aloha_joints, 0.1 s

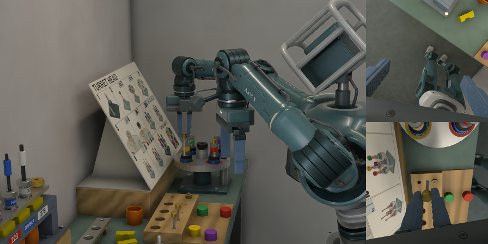R joints 118 42 -100 89 -70 98 -54, 486 -221 1209, 1 1 -100, -98 -18 -1, 14. L joints 159 71 -116 118 129 -115 71, 279 320 1294, 0 0 -100, 34 -94 0, 110. Torso joints 480. Base. Camera 152 1551 1670, 18 -96 -23, -98 -18 -1
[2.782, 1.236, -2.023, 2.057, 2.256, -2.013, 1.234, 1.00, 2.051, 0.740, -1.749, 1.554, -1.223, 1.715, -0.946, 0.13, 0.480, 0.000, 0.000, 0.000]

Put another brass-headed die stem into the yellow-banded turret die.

[2.782, 1.235, -2.023, 2.055, 2.257, -2.014, 1.234, 1.00, 2.093, 0.789, -1.748, 1.461, -1.230, 1.797, -1.075, 0.07, 0.479, 0.000, 0.000, 0.000]
